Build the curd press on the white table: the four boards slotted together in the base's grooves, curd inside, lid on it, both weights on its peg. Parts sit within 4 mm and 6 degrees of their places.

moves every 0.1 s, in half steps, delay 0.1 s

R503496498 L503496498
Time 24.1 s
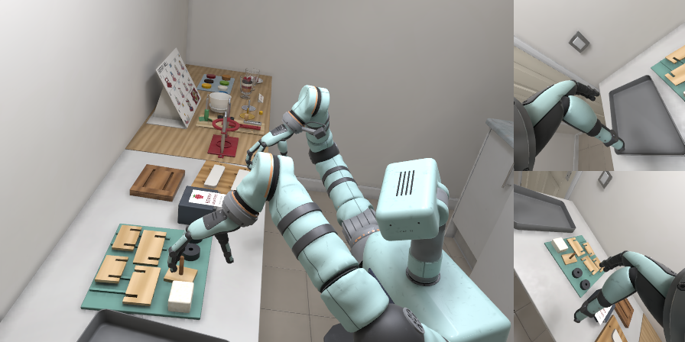C528 R524634505500600500404500473081t513490603i518589604m503590605e571644555 L493630401500600499596500527081t513510603i518411604m503411605e561613354

R504490499 L506490498
R507478500e506482501 L507476500e506480505
R510464500499500503500e512464504 L507462500499500503500e513462508
R512450499e517450503 L510450500e515452512
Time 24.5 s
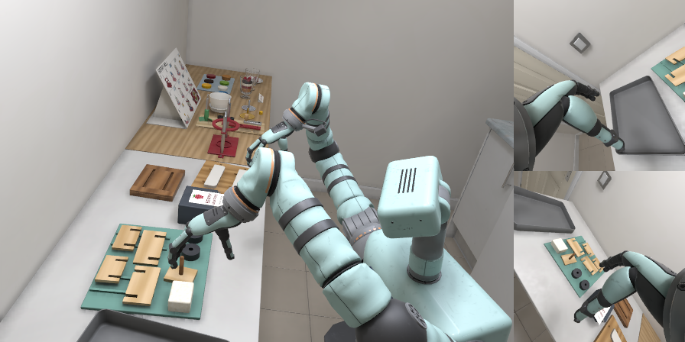C528 R525630505499600500404499473081t513490603i518589604m503590605e572640555 L493625401499600499596501527081t513510603i518411604m503411605e563608355

R509444499e512444499 L510444500e512456518
R503446498e509446499 L503448498e510460518
R501456497e511452502 L499458496e506464513
R501460497e514454503 L499462498e505464511
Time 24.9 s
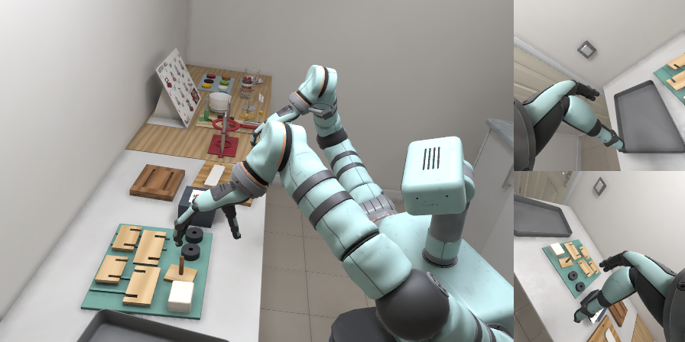C528 R526619505499600500404499473081t513490603i518589604m503590605e575628555 L494614401499600499596501527081t513510603i518411604m503410605e566598358

R502458499e514452503 L502460499e506464513
R503458498e514454503 L503460498e505466511
R503460498e511454502 L503462498e503468512
R501460497e511454502 L501462497e503468512
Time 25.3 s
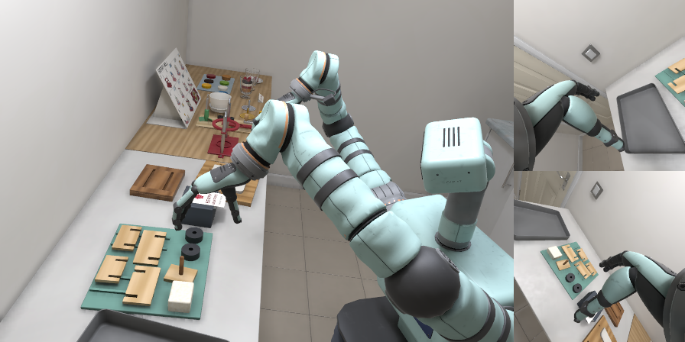C528 R525610505499600500404499473081t513490603i518589604m503590605e578617556 L494606401499600499596501527081t513510603i518411604m503411605e568590360

R499460498500500500500e510452500 L498462497e502470513
R499466498e511456502 L498468497502500499500e500472510
R501478497e508468504 L501482497e498482504
R502492496500500500500e501488502 L501496497
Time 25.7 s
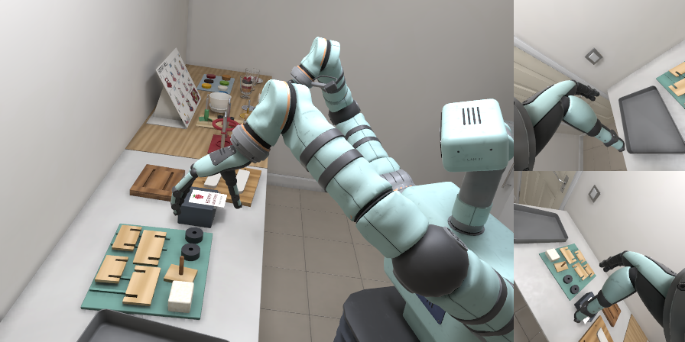C528 R525604505500600500404500473081t513490603i518589604m503590605e580608557 L493600401500600499596500526081t513510603i518411604m503411605e568584362

hold
hold
R502494499500500500500
hold
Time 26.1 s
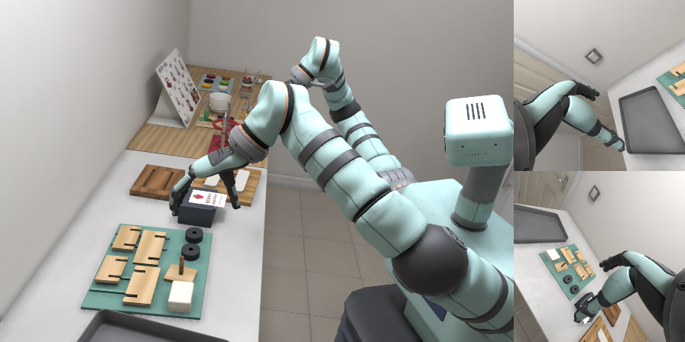C528 R524604505500600500404500473081t513490603i518589604m503590605e580608557 L492601401500600499596500527081t513510603i518411604m503411605e568584361

hold
R506494498 B501495499
B502488497
B503481496
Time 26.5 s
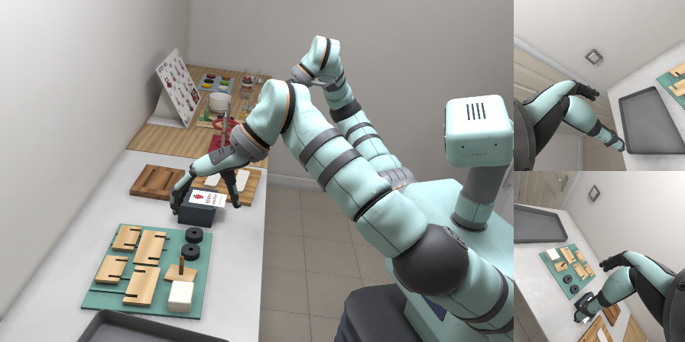C528 R524603506500600500404500474081t513490603i518589604m503590605e579608559 L492600402500600500597500526081t513510603i518411604m503411605e567584364

B504475494
B505467492
B506461491
B507455490
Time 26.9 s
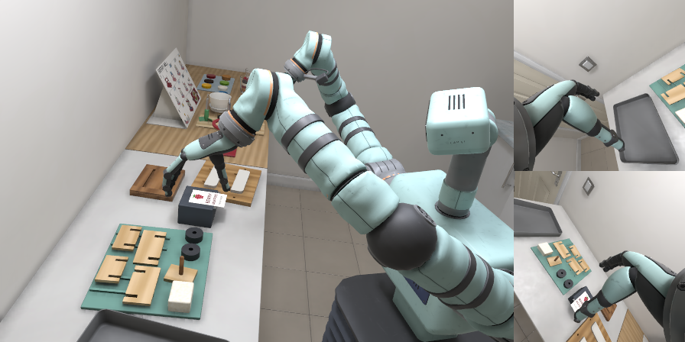C528 R520604522500600500403500476081t513490603i518589604m503590605e576608573 L485600419500600500597500524081t513510603i518411604m503411605e559584378

B507450488
L503496501 B508446487
B509442486
B509438485
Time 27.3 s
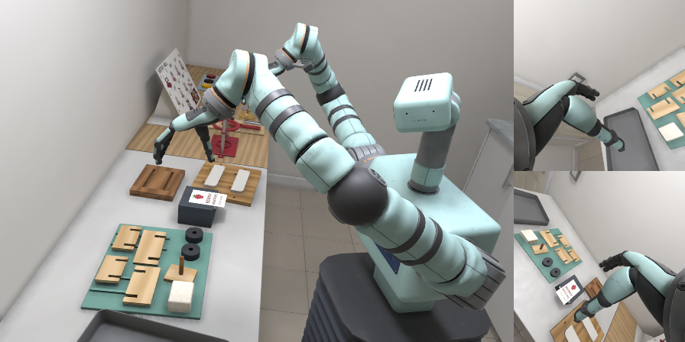C528 R514604548500600500402500480081t513490603i518589604m503590605e572608597 L475600447500600499598500520081t513510603i518411604m503411605e548584403

B509435485
B510433485
B510432484
B510431484
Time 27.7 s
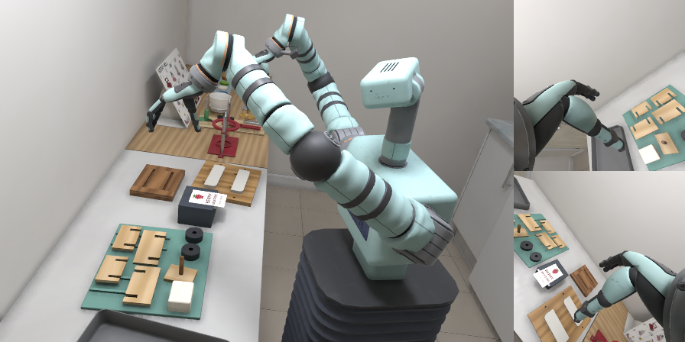C528 R507604581500600500401500484081t513490603i518589604m503590605e568608627 L464600482500600499599500515081t513510603i518411604m503411605e535584434

B510432484
B510433484
B509435484
B509437485
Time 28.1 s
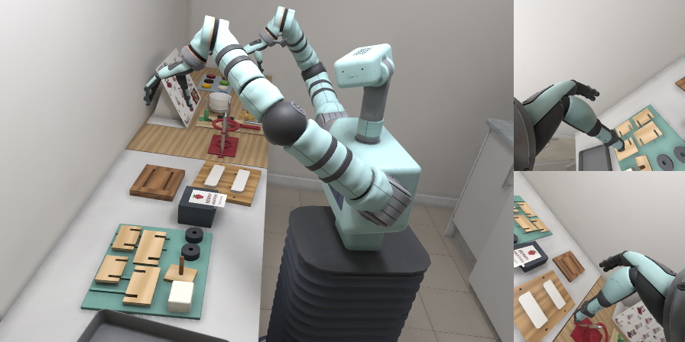C528 R503604615500600500401500489081t513490603i518589604m503590605e566608657 L455600518500600499599500511081t513510603i518411604m503411605e523584466

B509440486
B508444487
B507449488
B507454489
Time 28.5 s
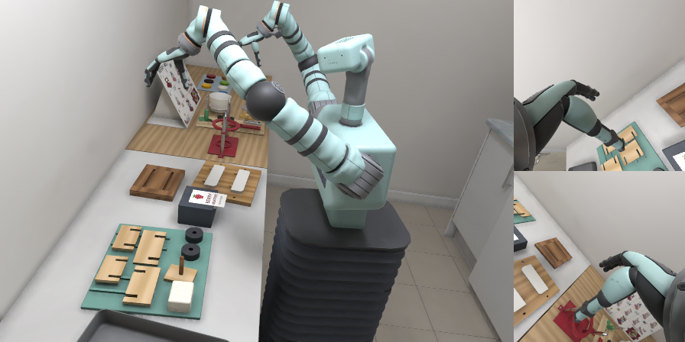C528 R500604643500600500400500493081t513490603i518589604m503590605e565608682 L449600548500600499600500507081t513510603i518411604m503411605e515584493

B506460491
B505466492
B504472494
B504479495
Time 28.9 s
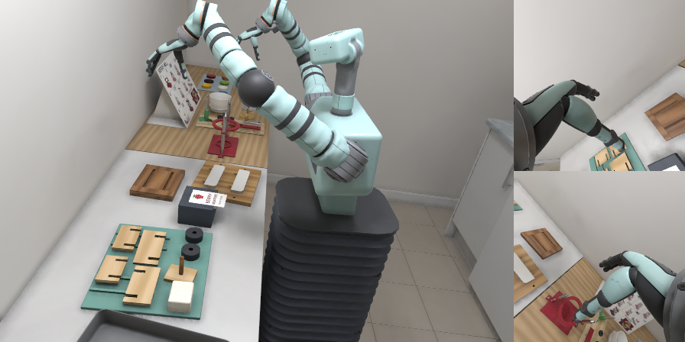C528 R500604661500600500400500496081t513490603i518589604m503590605e565607698 L445600567500600499600500504081t513510603i518411604m503411605e510584510

B502487497
B501494498
hold
hold
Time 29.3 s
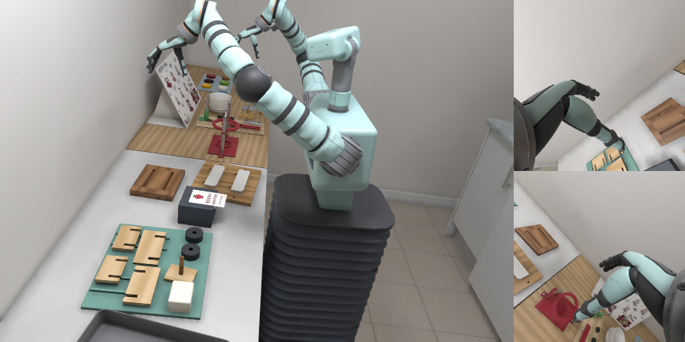C528 R499604665500600500400500497081t513490603i518589604m503590605e565607702 L445600571500600499600500503081t513510603i518411604m503411605e509584514

hold
hold
hold
hold
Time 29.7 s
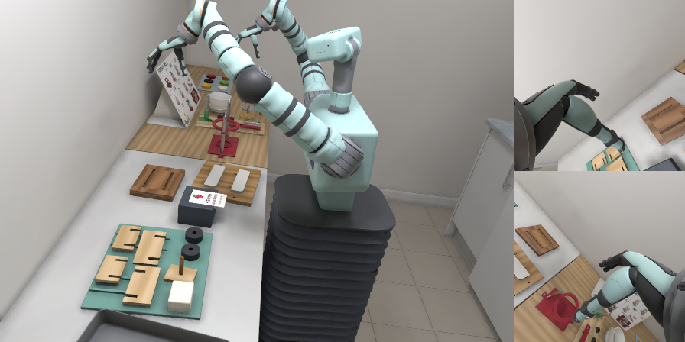C528 R499604665500600500400500497081t513490603i518589604m503590605e565608702 L445600571500600499600500503081t513510603i518411604m503411605e509584515

hold
hold
hold
hold
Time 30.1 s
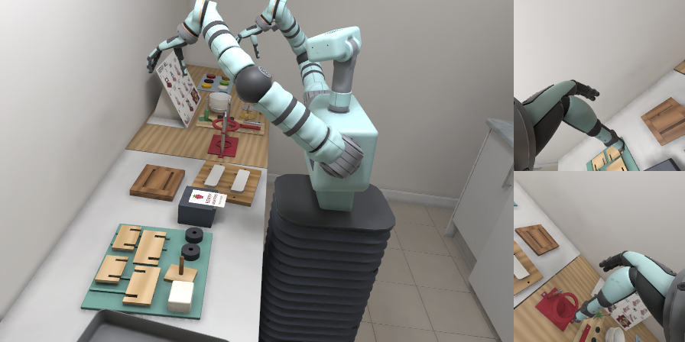C528 R499604664500600500400500497081t513490603i518589604m503590605e565608702 L445600571500600499600500503081t513510603i518411604m503411605e509584515

L501500497
L496512491503502498500
L488532475505504494500
L479554459508506490500e475550459
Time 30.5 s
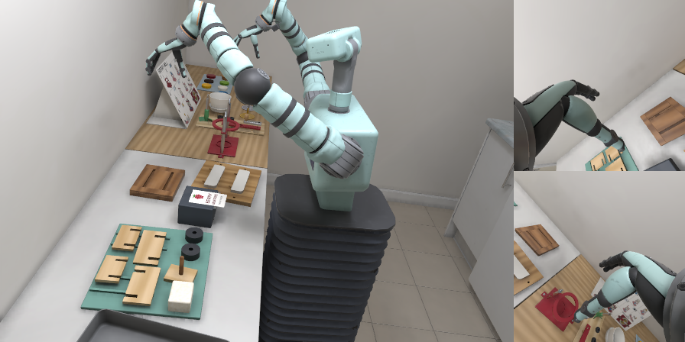C528 R500604665500600500400500497081t513490603i518589604m503590605e565608702 L443604569502600501600498502081t513510603i518411604m503411605e507587512

L472572441512508489500e468570442
L471588425514508488500e474586423
Re500500500 L474600411515508490500e482596413
L480608395517506493500e493608404
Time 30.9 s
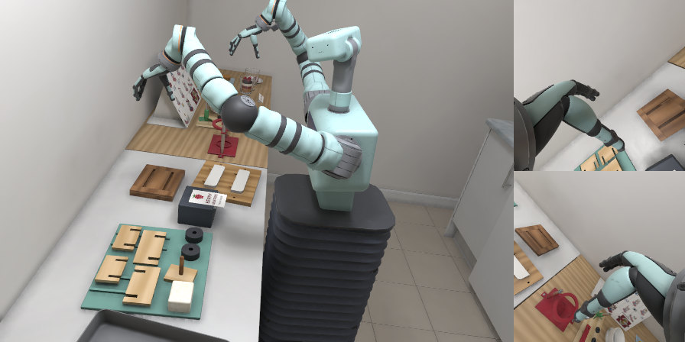C528 R499604664500600500400500497081t513490603i518589604m503590605e565608702 L436624554511599511599490495081t513510603i518411604m503411605e501605495

L488610383517502496500e509614400
L499610370512498499500e530614398
L512606364508496504500e548608400
L523598363504494507500e562600407
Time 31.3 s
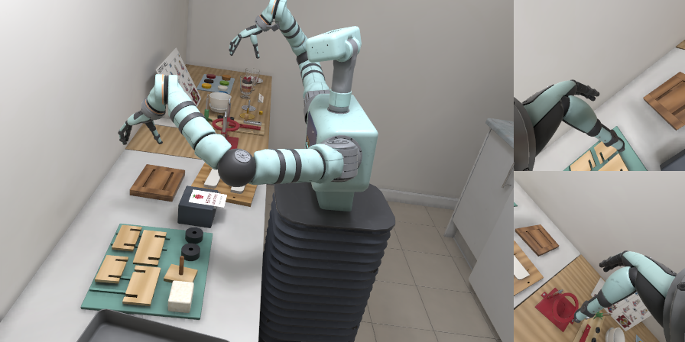C528 R499604665500600500400500497081t513490603i518589604m503590605e565608702 L435648527510597520599491494081t513510603i518411604m503410605e508629472

L533588367497494507500e574582416
L541576375493494507500e578564426
L544560390490494507500e577548438
L543544410487496506500e568536454
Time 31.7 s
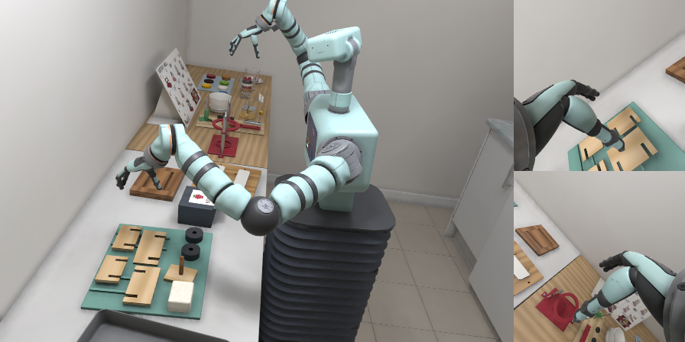C528 R500604664500600500400500497081t513490603i518589604m503590605e565608702 L443665500503598517600497499081t513510603i518411604m503411605e525644454

L538532431489498505500e556522465
L530522451491498504500e541512475
L519510470e523506487
L509502489497500499500
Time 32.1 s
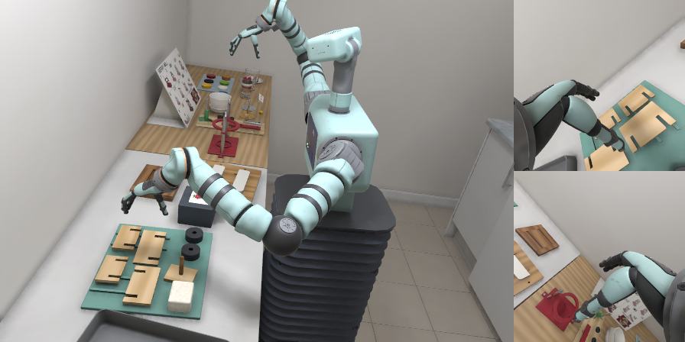C528 R500604664500600500400500497081t513490603i518589604m503590605e565608702 L448670488499599511600501500081t513510603i518411604m503411605e535648448

hold
hold
hold
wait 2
L504494499
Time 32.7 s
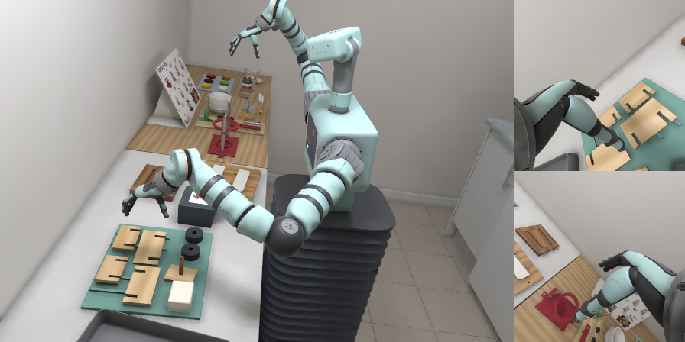C528 R499604664500600500400500497081t513490603i518589604m503590605e565608702 L449671488500599510600500500081t513510603i518411604m503411605e535648448

hold
hold
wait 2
R500496500501502502500
R496496501501504504500
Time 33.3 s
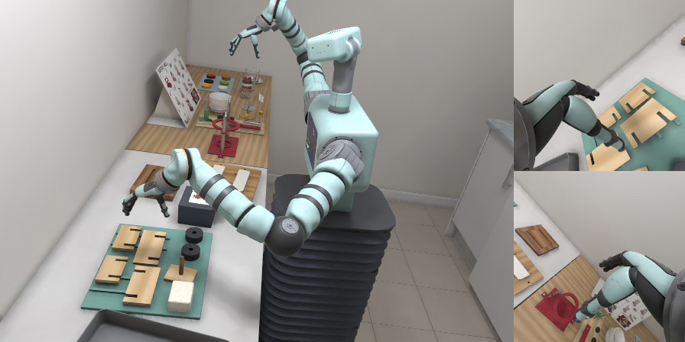C528 R499604664500600500400500497081t513490603i518589604m503590605e565608702 L449670488500599510600500500081t513510603i518411604m503411605e535647448

R488494501502504506500
R481490501502506511500
R474486501504510517500
R468484502506510520500
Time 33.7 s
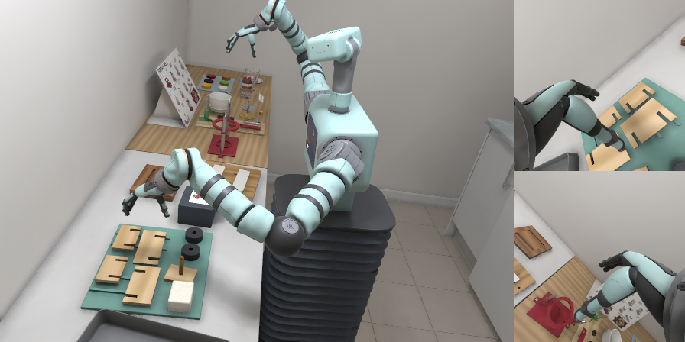C528 R494602665492600502400492502081t513490603i518589604m503590605e565607702 L449670488500599510600500500081t513510603i518411604m503411605e535647448

R462480504509510523500
R457476505509510528500
R452470504512508533500
R448462502516506538500
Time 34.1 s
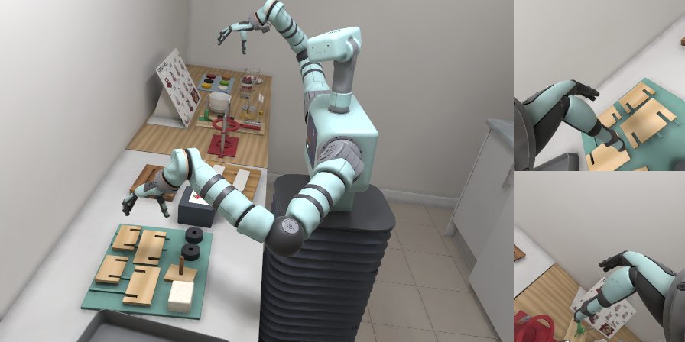C528 R484597666473596511404472508081t513490603i518589604m503590605e564604700 L449670488500599510600500500081t513510603i518411604m503411605e535647448

R443456498520504540500
R444450492525500544500
R445442484528494549500
R448438473534488550500
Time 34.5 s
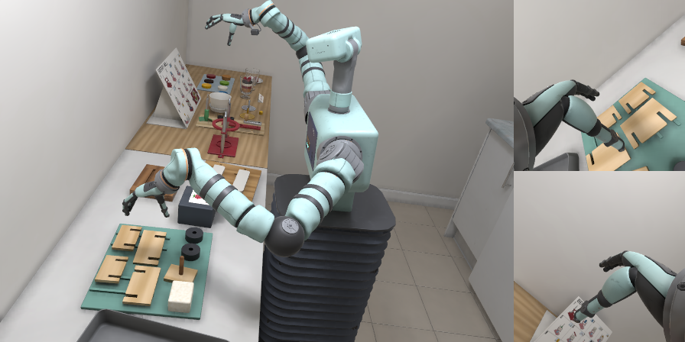C528 R470586665445579527418443500081t513490603i518589604m503590605e562599698 L449670488500599510600500500081t513510603i518411604m503411605e535647448

R452434458541482550500e482484488
R458436442546476551500e479486487
R464444425553470549500
R474452409563464547500
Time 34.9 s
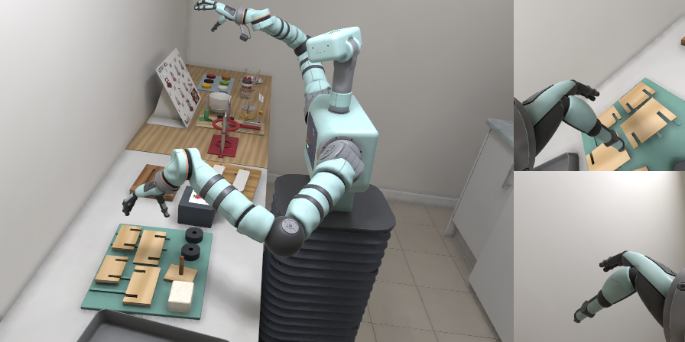C528 R458572653417542536446424464081t513490603i518589604m503590605e559595695 L449670488500599510600500500081t513510603i518411604m503411605e535647448

R483470400570462542500
R490490400577464539500
R494514402587468535500
R498536407593472534500
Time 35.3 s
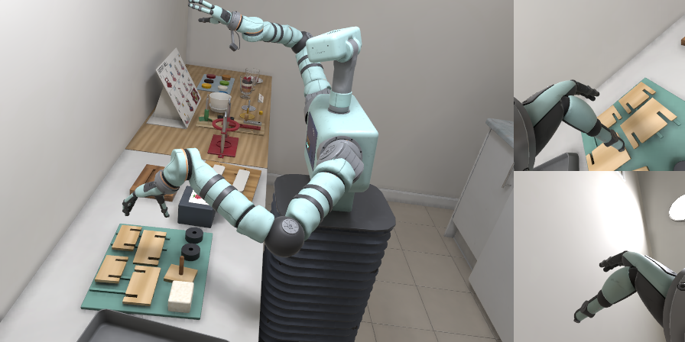C528 R454568631403497524481450415081t513490603i518589604m503590605e554591691 L449670488500599510600500500081t513510603i518411604m503411605e535647448

R499556413599474532500
R504572420601474531500
R508582427601474531500
R510584433601476531500
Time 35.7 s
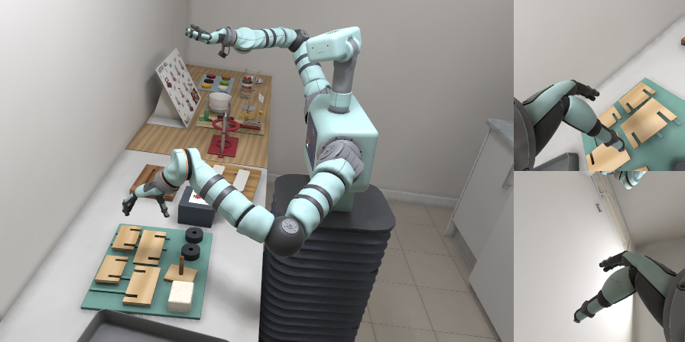C528 R454583612406468490503521402081t513490603i518589604m503590605e549590689 L449670487500599510600500500081t513510603i518411604m503411605e535647448

R509582443598478535500
R508584456597480536500
R505584468594482535500e475494481
R499580481588484534500e470504484
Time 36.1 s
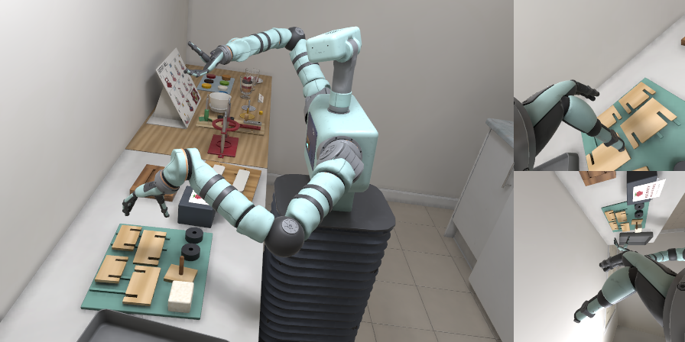C528 R456602601419467451501583444081t513490603i518589604m503590605e544588684 L449670487500599510600500500081t513510603i518411604m503411605e535647448

R489576495587486535500e472502483
R487566502584486538500e473500482
R484558508579488538500e475500481
R482546512574492537500e475500481
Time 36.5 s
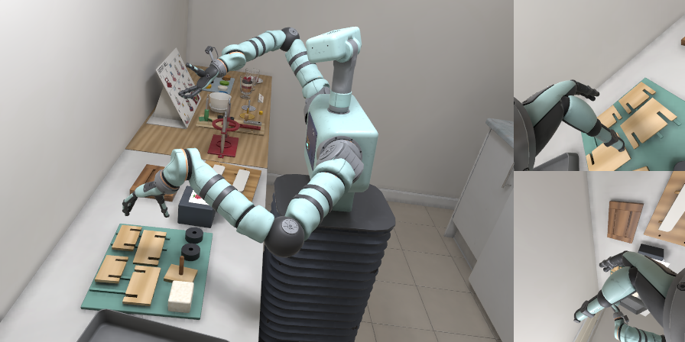C528 R453618600432486428478597502081t513490603i518589604m503590605e539588681 L449670488500599510600500500081t513510603i518411604m503411605e535647448

R479534512568494536500e476500482
R477524513562494535500e478500481
R479516512557494534500e479502483
R480508509550496534500e481504486
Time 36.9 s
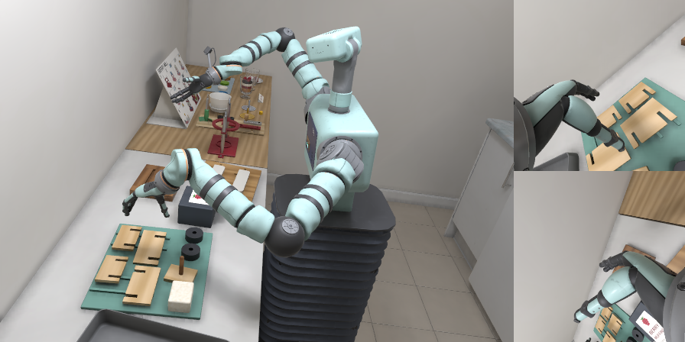C528 R447626603437506422453576544081t513490603i518589604m503590605e535588678 L449670487500599510600500500081t513510603i518411604m503411605e535647448

R483502507544496533500e483502485
R486498505537496530500e484504487
R487494502532496526500e485504488
R491492501526498524500e486506490
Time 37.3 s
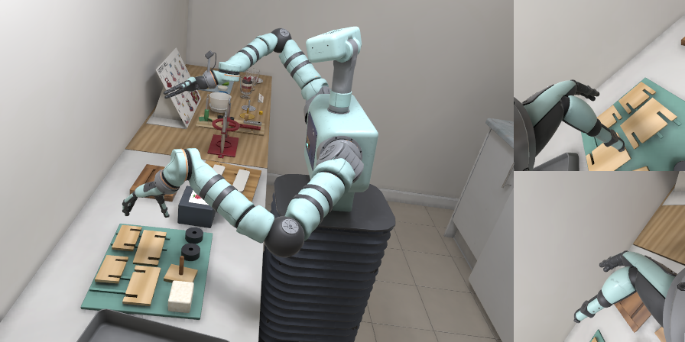C528 R443626603437516424437548561081t513490603i518589604m503590605e531589675 L449670487500599510600500500081t513510603i518411604m503411605e535647448

R493490500522498521500e489504491
R494492499517498518500e490502492
R497494499513498513500e491504494
R500494500508500509500
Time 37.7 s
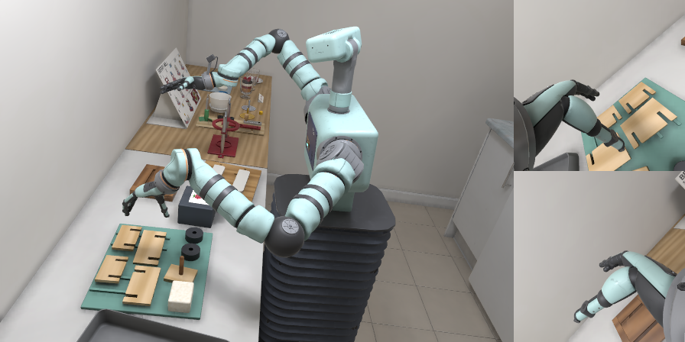C528 R442625603436518425431530566081t513490603i518589604m503590605e530590674 L449670487500599510600500500081t513510603i518411604m503411605e535647448

R502494499503500505500
hold
hold
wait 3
R505496504
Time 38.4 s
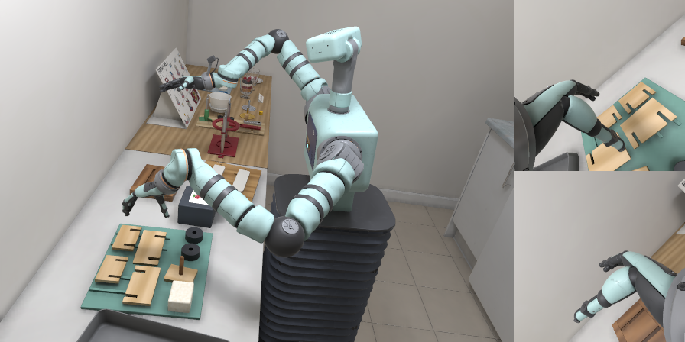C528 R441625603436518425430527566081t513490603i518589604m503590605e529590674 L449670487500599510600500500081t513510603i518411604m503411605e535647448

R505494504
hold
hold
L503498501m500501500
L503508501t500495501i500505501m500505500
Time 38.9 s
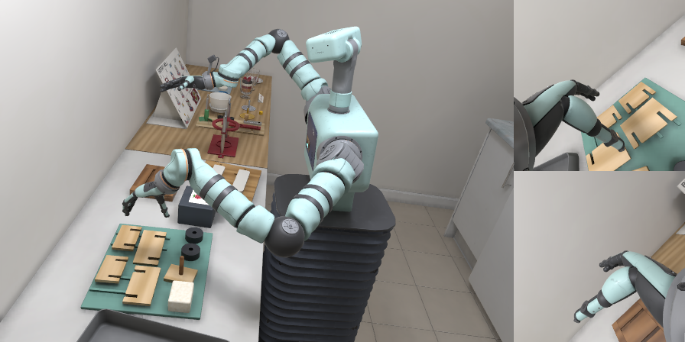C528 R442625603436518425430527566081t513490603i518589604m503590605e530590674 L449670487500599510600500500081t513510603i518411604m503411605e535647448

L503520501
R503498501 L501540502i500505501m500505500
L501560502t500495501m500501500
L503576501t500489501i500506501m500503500
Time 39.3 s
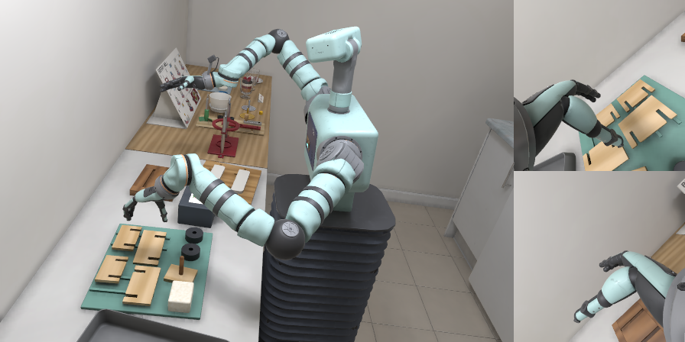C528 R442625603436518425430527566081t513490603i518589604m503590605e530590674 L449678488500599510600500500077t513505604i518416605m503416605e537652448

L503584501t500497500i500502500m500501500
L503576501t500493501i500505501m500503500
L503560501t500505499i500498499m500501500
L503538501
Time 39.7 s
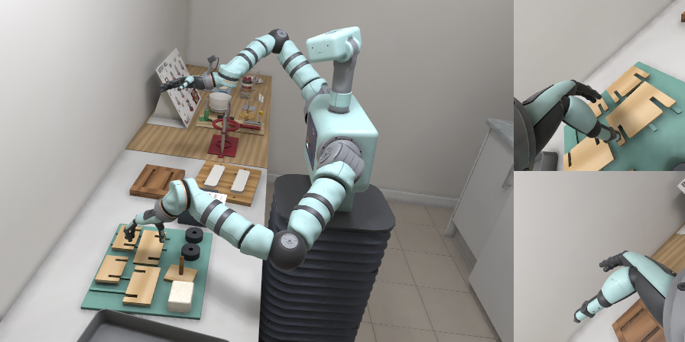C528 R442625603436518425430527566081t513490603i518589604m503590605e530590674 L449695488500599511600500500067t513499605i518420606m504418605e539661450

L503518501i500497499m500499500
L503506501
L501500502
hold
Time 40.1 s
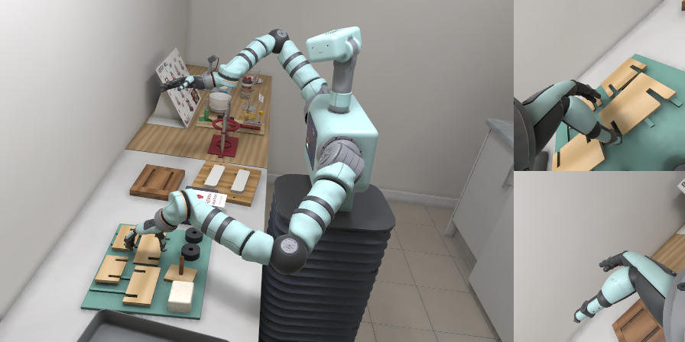C528 R442625603436518425430527566081t513490603i518589604m503590605e530590674 L449700487500599510600500500073t513503604i518418605m504417605e540662451

hold
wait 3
L503502501
L502510503
L502518506
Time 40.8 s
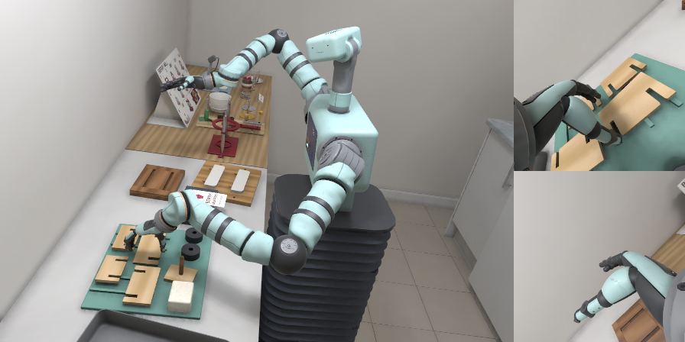C528 R442625603436518425430527566081t513490603i518589604m503590605e530590674 L449701488500599511600500500074t513503604i518418605m504417605e540663451

L502524503498500501500
L502522503
L502518503
L502512503
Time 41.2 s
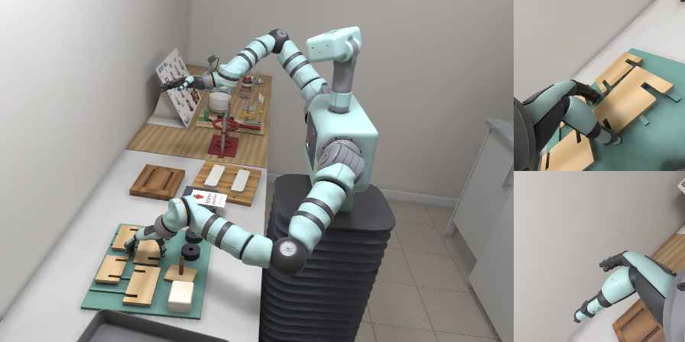C528 R442625603436518425430527566081t513490603i518589604m503590605e530590674 L449706488500600510600500500074t513503604i518418605m504417605e540666453

L501504502
hold
hold
Lt501492500i500505500m500506500
Lt502486500i500511501m500513500
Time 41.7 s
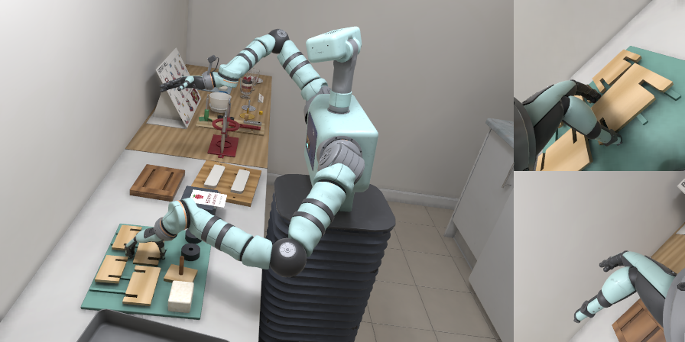C528 R442625603436518425430527566081t513490603i518589604m503590605e530590674 L449707489500600510600500500073t513503604i518418605m504417605e540666453

Li500511501m500513500
Lt502486500i500513501m500513500
Lt502478499i500514500m500514498
Lt502477499i500514500
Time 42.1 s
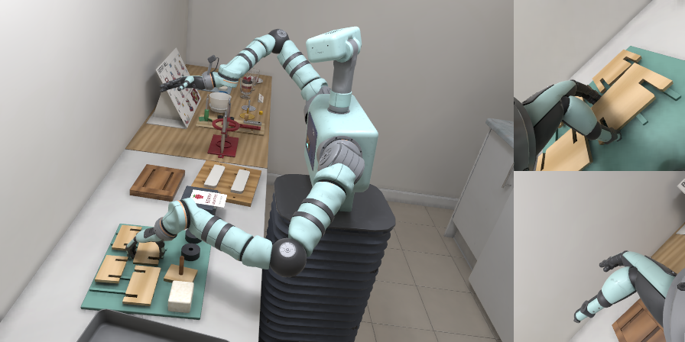C528 R442625603436518425430527566081t513490603i518589604m503590605e530590674 L449707489499600510600501500063t515500604i518424606m503424606e540666453

Li500514500m500514498
Li501514500
hold
hold
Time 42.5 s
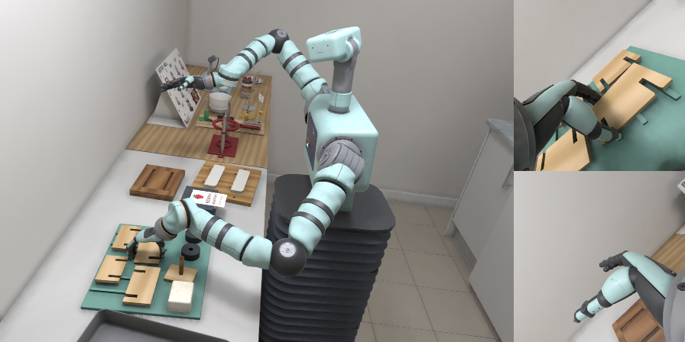C528 R442625603436518425430527566081t513490603i518589604m503590605e530590674 L449707489499600510600501500062t517500604i519425606m503426605e540666453

R502496503t500505501i500495501m500494500 L502490503
R503496508t500511501i500489501m500489500 L502480503501498502500
R502494513497500499500i500488501m500488500 L501462509504496502500
R502494518494502499500t500513500i500488500m500488500 L500442514507494503500
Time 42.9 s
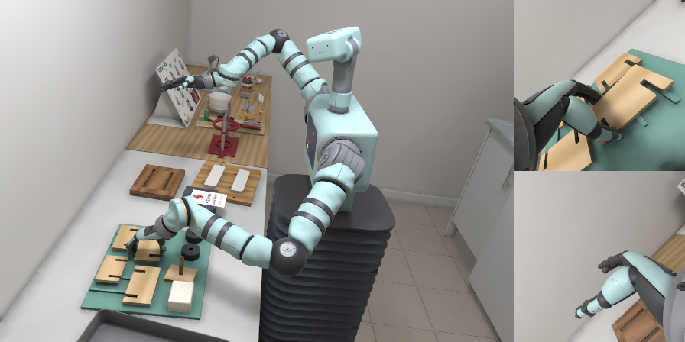C528 R442624604436518425430528566069t513498605i518579606m503580605e531590675 L449703489498599511600501502062t517500604i519425606m503426605e540665452

R501494523494502499500t500512500i500489500m500488500 L499422523511492505500
R501492526494500499500t500512500i500489500m500488500 L498410533512490507500
R501492526493500497500t500513500i500489500m500488500 L497412546514488507500
R501492526493502497500t500512500i500489500m500488500 L492420559516488509500
